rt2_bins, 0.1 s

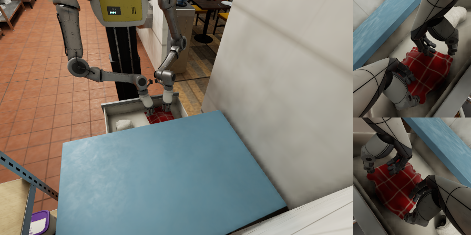R 377 59 759, -24 -7 -97, 93 28 -25, 39, tips 14 23 135, 25 79 135, 7 78 136, -12 79 131. L 376 188 760, -23 8 -97, -92 31 24, 39, tips 14 -23 134, 25 -79 135, 7 -79 135, -12 -79 131. Base. Camera 1196 -134 1642, -59 31 -75, 36 93 10

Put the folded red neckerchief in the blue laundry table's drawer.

0 128 128 125 128 128 128 158 128 128 128 128 128 128 128 128 128 128 128 128 128 128 125 128 128 128 159 128 128 128 128 128 128 128 128 128 128 128 128 128 128 128
